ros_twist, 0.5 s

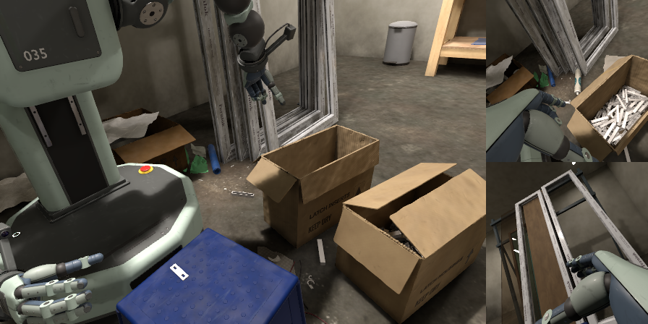R 394 -141 430, 46 89 0, 80 -41 43, 81, tips 13 -10 103, 18 89 104, 3 90 105, -11 90 102. L 308 375 493, 38 26 -88, 88 -39 27, 61, tips 13 10 103, 13 -89 104, 5 -37 65, -9 -34 61. Camera 729 -180 730, -60 62 -51, 74 66 -7

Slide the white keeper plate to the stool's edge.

right_twist: {linear: {x: 0.000, y: 0.000, z: 0.000}, angular: {x: 0.00, y: 0.00, z: 0.00}}
right_gripper: {position: 0.081}
right_thumb: {thumb_x: 0.000, thumb_y: 0.000, thumb_z: 0.000}
right_index: {index_x: 0.000, index_y: 0.000, index_z: 0.000}
right_middle: {middle_x: 0.000, middle_y: 0.000, middle_z: 0.000}
right_ring: {ring_x: 0.000, ring_y: 0.000, ring_z: 0.000}
left_twist: {linear: {x: 0.009, y: -0.056, z: -0.016}, angular: {x: -0.09, y: -0.03, z: -0.12}}
left_gripper: {position: 0.053}
left_thumb: {thumb_x: 0.000, thumb_y: -0.013, thumb_z: 0.002}
left_index: {index_x: -0.001, index_y: 0.007, index_z: 0.001}
left_middle: {middle_x: 0.000, middle_y: -0.001, middle_z: -0.002}
left_ring: {ring_x: 0.000, ring_y: 0.000, ring_z: 0.000}
